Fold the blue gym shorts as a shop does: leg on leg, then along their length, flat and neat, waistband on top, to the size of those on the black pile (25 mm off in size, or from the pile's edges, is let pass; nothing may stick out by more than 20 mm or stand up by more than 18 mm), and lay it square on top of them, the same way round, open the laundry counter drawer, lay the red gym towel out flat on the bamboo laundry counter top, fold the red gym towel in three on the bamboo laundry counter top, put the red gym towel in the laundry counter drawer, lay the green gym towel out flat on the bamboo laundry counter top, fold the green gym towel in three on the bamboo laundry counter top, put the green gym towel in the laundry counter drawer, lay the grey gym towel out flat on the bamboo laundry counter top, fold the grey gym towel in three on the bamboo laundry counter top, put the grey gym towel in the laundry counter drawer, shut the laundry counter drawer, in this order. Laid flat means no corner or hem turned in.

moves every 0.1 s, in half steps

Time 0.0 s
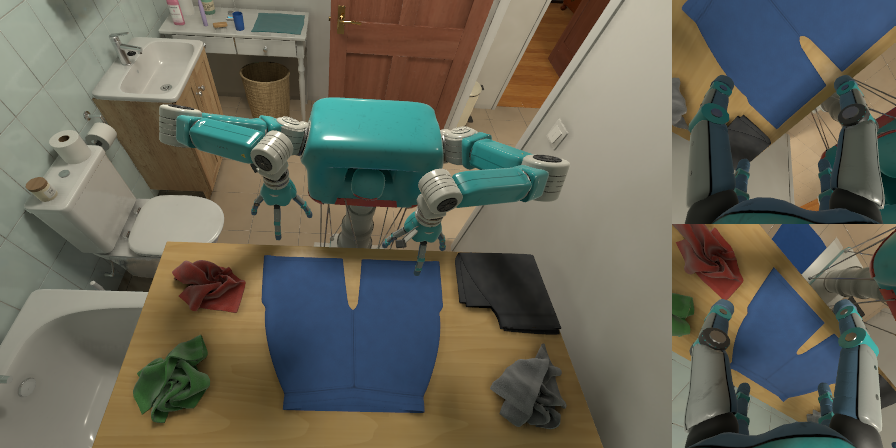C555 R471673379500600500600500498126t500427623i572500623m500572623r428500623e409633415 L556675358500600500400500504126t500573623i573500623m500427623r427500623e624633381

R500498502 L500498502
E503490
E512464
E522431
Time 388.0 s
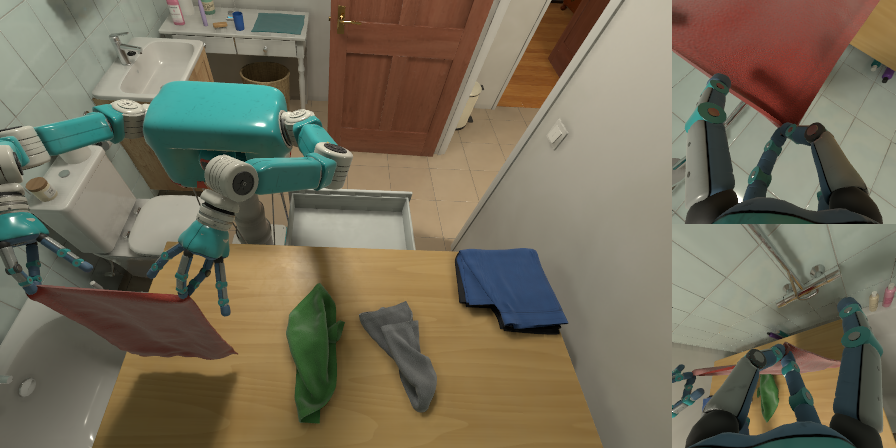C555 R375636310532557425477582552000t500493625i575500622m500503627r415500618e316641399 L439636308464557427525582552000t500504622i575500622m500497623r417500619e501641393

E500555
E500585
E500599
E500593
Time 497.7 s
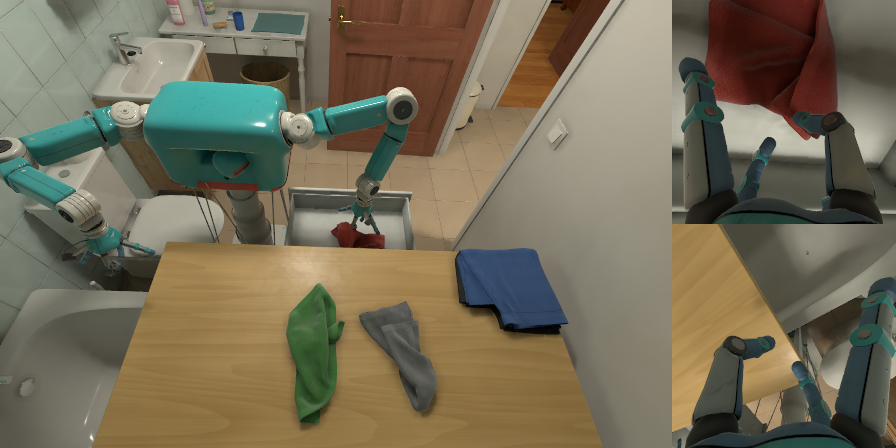C555 R349719366504598483477517596031t500478623i596500609m500522623r404500608e285666413 L533771441494599492441490420032t500523623i593500612m500478623r406500610e555651469

hold
L496504498
L492510495
L492514495
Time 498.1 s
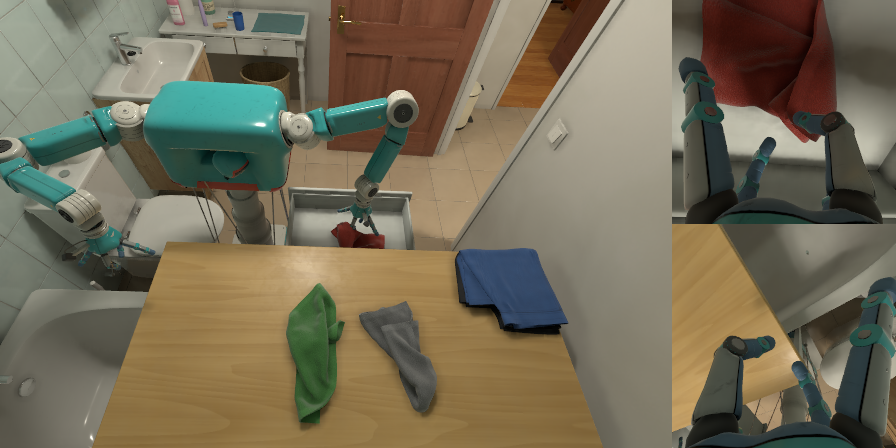C555 R349719366504598483477517596031t500478623i596500609m500522623r404500608e285666413 L532772440494599492441490420032t500523623i593500612m500478623r406500610e556653467

L491516496
L492518498
L494518499
L497520499
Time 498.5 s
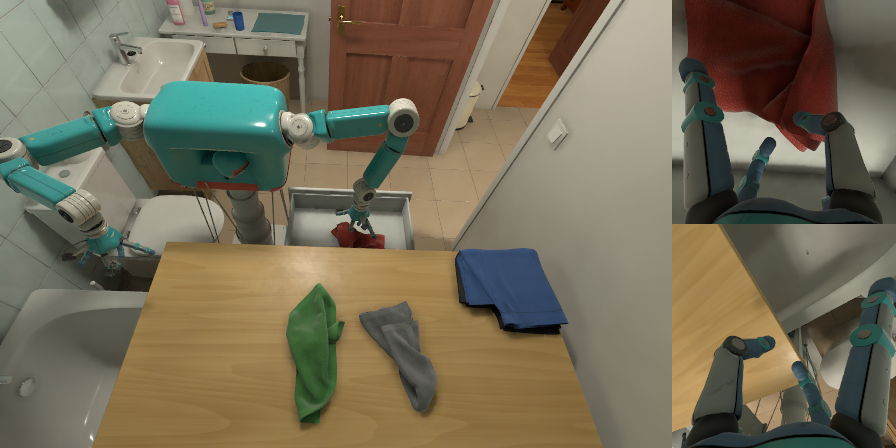C555 R349719366504598483477517596031t500478623i596500609m500522623r404500608e285666413 L531777439494599492441490420032t500523623i593500612m500478623r406500610e557656462

L500518500
L501516502e505520492
L501514502e504516495
hold
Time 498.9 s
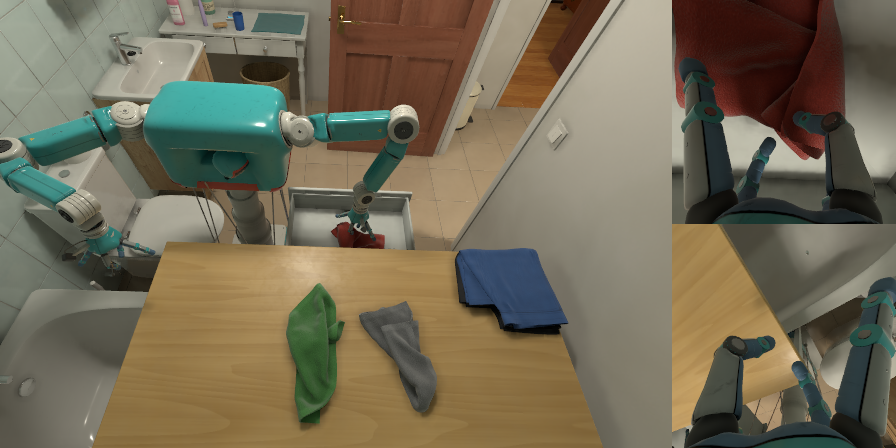C555 R349719366504598483477517596031t500478623i596500609m500522623r404500608e285666413 L531781440494599492441490420032t500523623i593500612m500478623r406500610e558660458

hold
hold
hold
Lt500495500m500505500r498500498
Lm500506500
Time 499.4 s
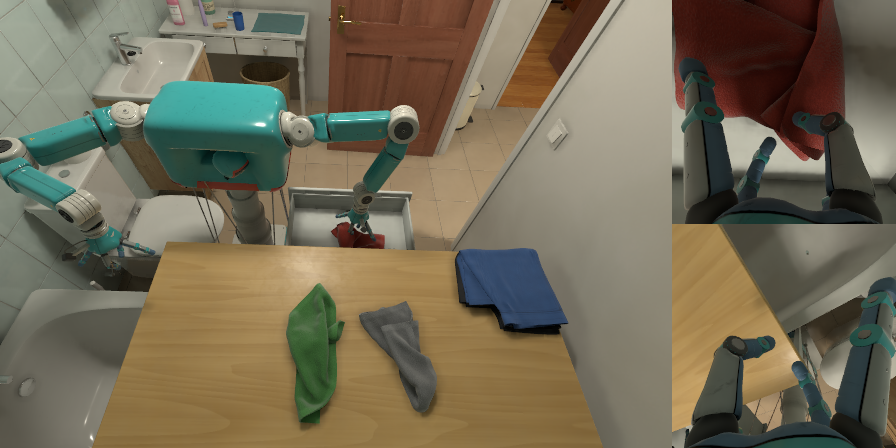C555 R349719366504598483477517596031t500478623i596500609m500522623r404500608e285666413 L531781440494599492441490420028t500521623i593500612m500479624r406500610e558660458

Lt500494500
Lt500494500m500506500
Lt500494500m500506500
Lt500494500m500506500
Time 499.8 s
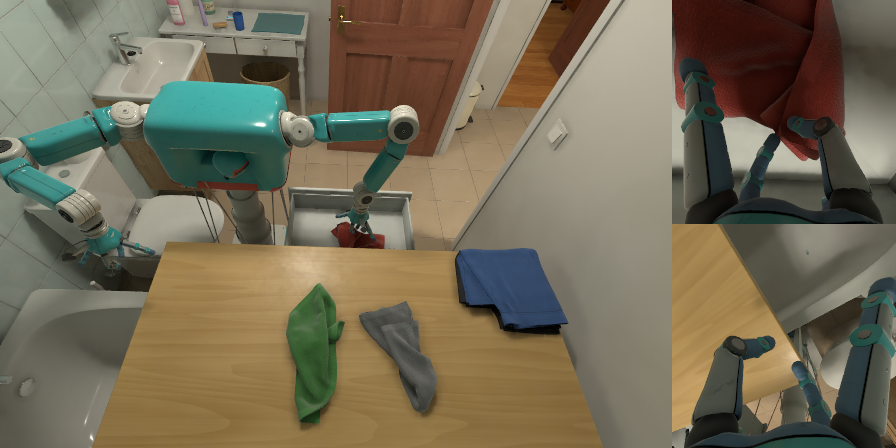C555 R349719366504598483477517596031t500478623i596500609m500522623r404500608e285666413 L531781440494599492441490420014t500514624i593500612m500486624r406500610e558660458

Lt500494500m500506500
Lt500494499m500506499
Lt500494499m500506499
Lt500495500m500506500
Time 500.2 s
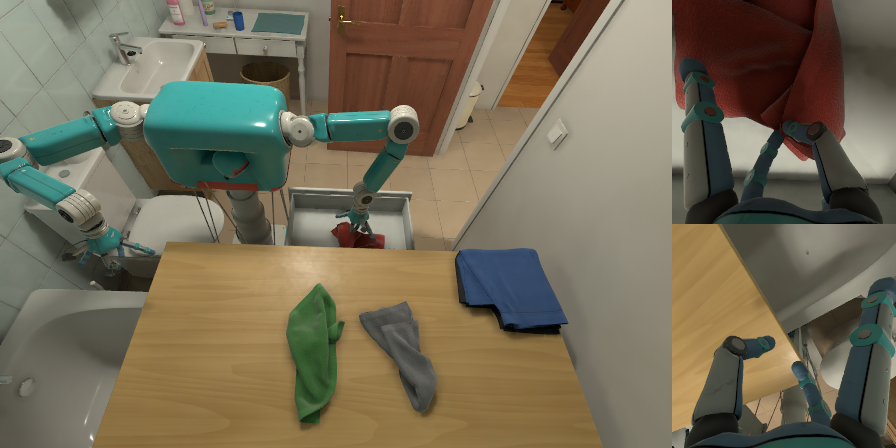C555 R349719366504598483477517596031t500478623i596500609m500522623r404500608e285666413 L531781440494599492441490420002t500507623i593500612m500492623r406500610e558660458

Lt500495500m500505500
Lt500495500m500507501
Lt500493499m500509500
Lt500494498m500510499
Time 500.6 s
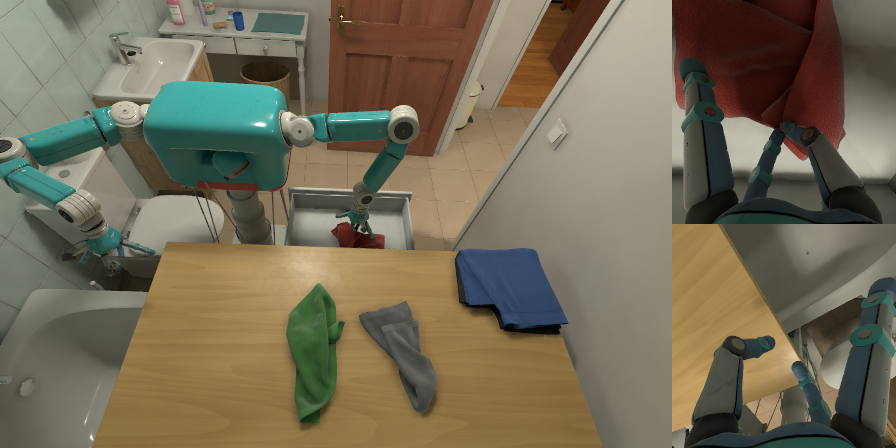C555 R349719366504598483477517596031t500478623i596500609m500522623r404500608e285666413 L531781440494599492441490420000t500506626i593500612m500493628r406500610e558660458

Lt500487492i502500498m500521489r499500499
Lt500478485i499500500m500535478r502500501
Lt500473480i497500502m500541468r505500504
Lt500475481i496500503m500539469r505500504
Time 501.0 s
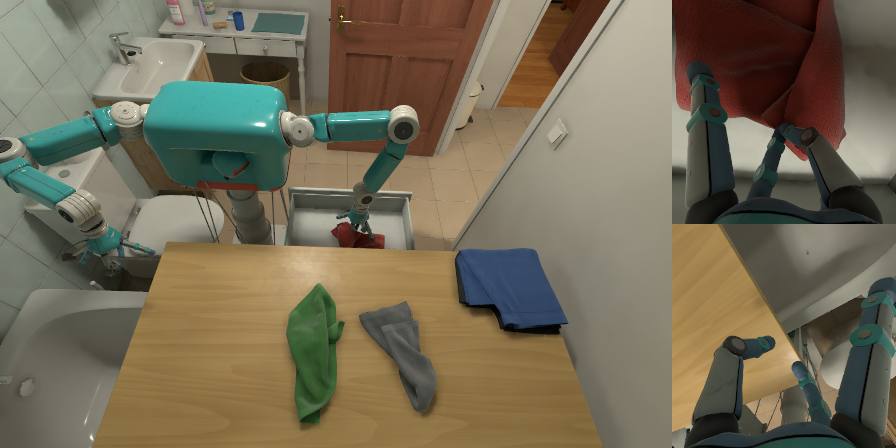C555 R349719366504598483477517596031t500478623i596500609m500522623r404500608e285666413 L531781440494599492441490420000t500503624i588500615m500496627r411500614e558660458

Lt500476482i497500502r504500503
Lr503500502
Li499500500
hold
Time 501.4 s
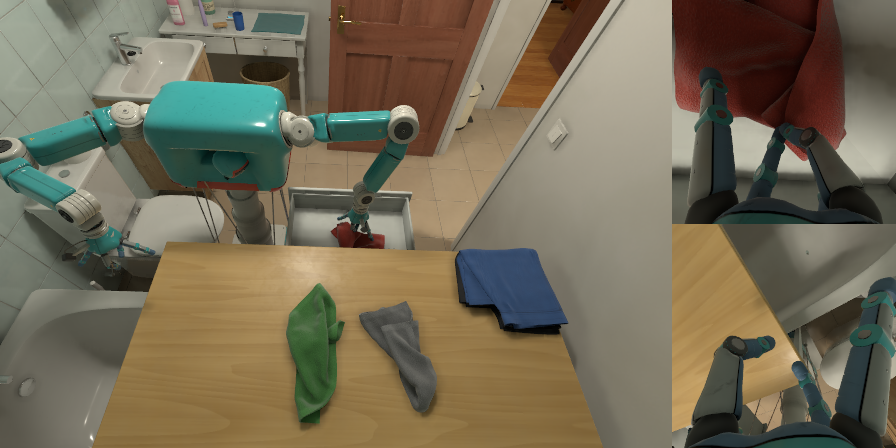C555 R349719366504598483477517596031t500478623i596500609m500522623r404500608e285666413 L531781440494599492441490420000t500502624i582500619m500496627r416500618e558660458

hold
Lr499500499
hold
L501500502
hold
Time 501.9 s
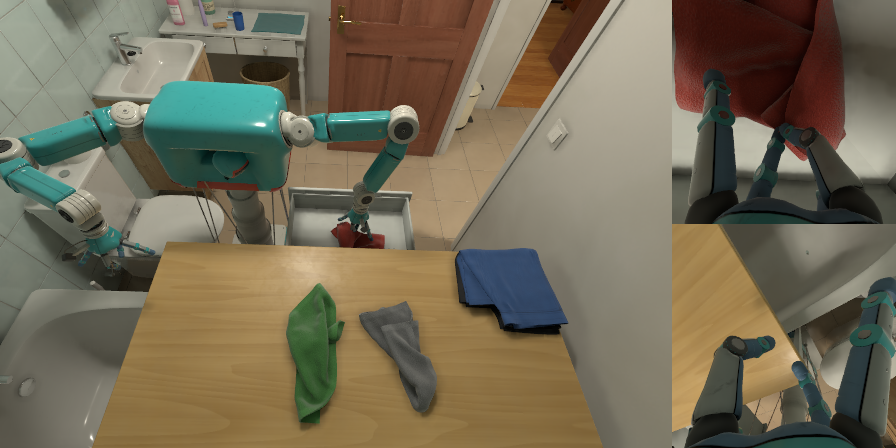C555 R349719366504598483477517596031t500478623i596500609m500522623r404500608e285666413 L531781440494599492441490420000t500502624i581500620m500495627r419500620e558660458

hold
hold
hold
L502486499
L503476498
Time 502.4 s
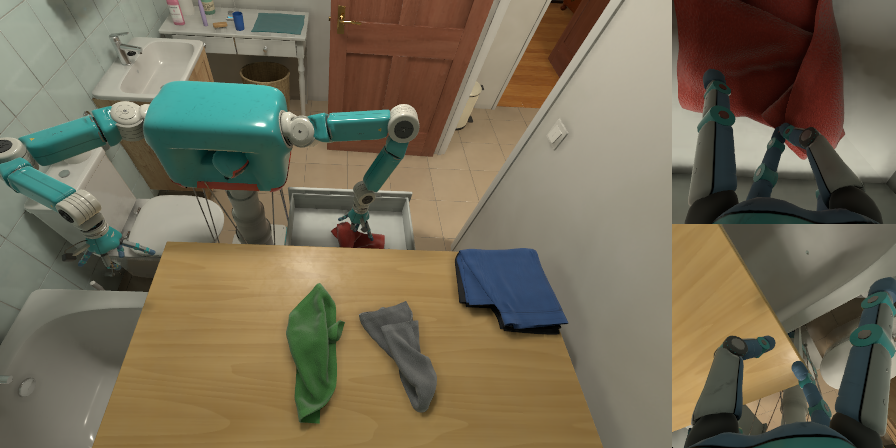C555 R349719366504598483477517596031t500478623i596500609m500522623r404500608e285666413 L531779439494599492441490420000t500502624i581500620m500495627r420500620e558659459

L502470496
L504468495501502497500
L506468494
L504466495502500499500
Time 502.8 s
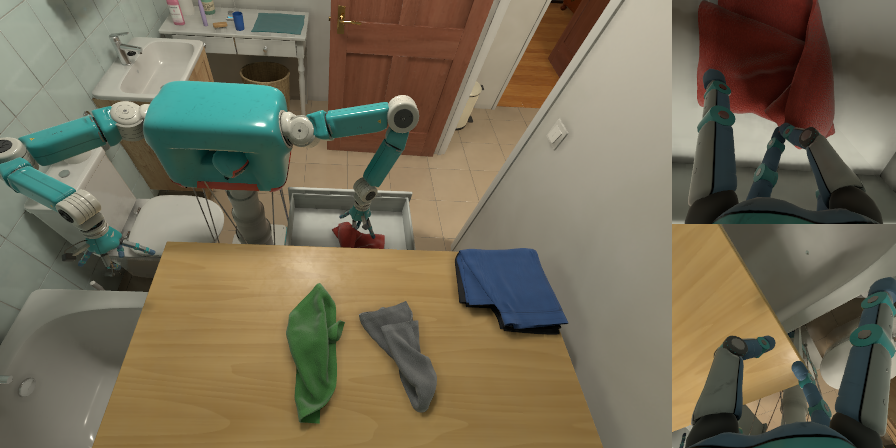C555 R349719366504598483477517596031t500478623i596500609m500522623r404500608e285666413 L532773438495600492440491421000t500502624i581500620m500495627r420500620e557654463

L504464495
L505462492502500499500
L506462494
L505462492502500499500
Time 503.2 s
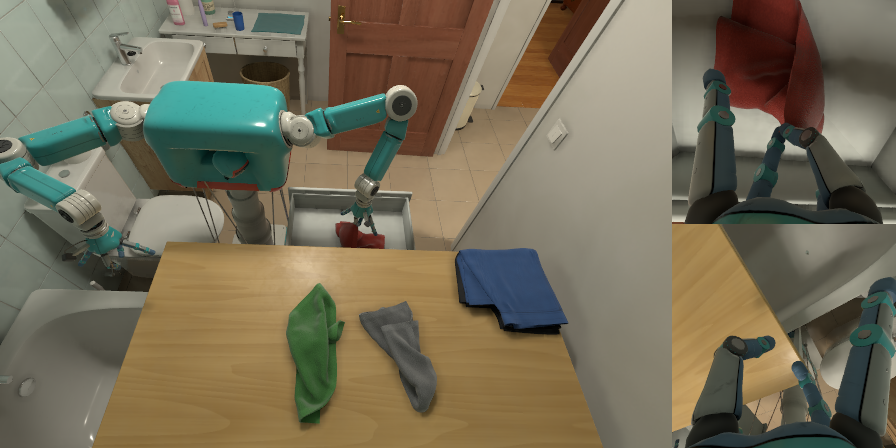C555 R349719366504598483477517596031t500478623i596500609m500522623r404500608e285666413 L533765437496600494440492420000t500502624i581500620m500495627r420500620e554649469

L506460491
L505458490502500499500e487480529
L505458490e488484531
L505456490502500499500
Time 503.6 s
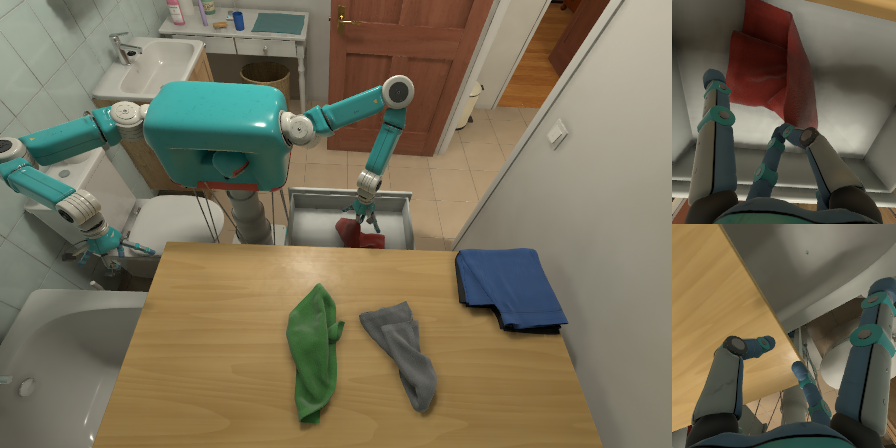C555 R349719366504598483477517596031t500478623i596500609m500522623r404500608e285666413 L534756434496600495440494420000t500502624i581500620m500495627r420500620e552644475

L506456487503500498500
L505456485
L505456485502500499500
L505456485501500497500
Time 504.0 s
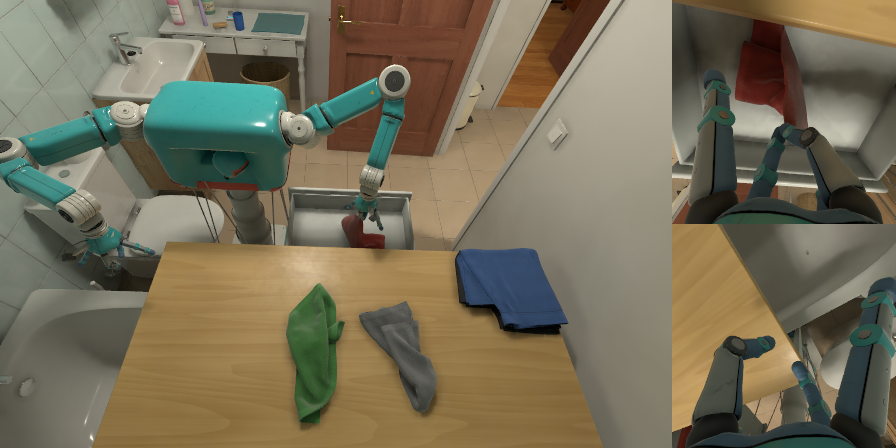C555 R349719366504598483477517596031t500478623i596500609m500522623r404500608e285665413 L535747431498600497440496420000t500502624i581500620m500495627r420500620e549640480

L505454485502500496500
L505454485
L505454485502500499500
L505454485502498499500
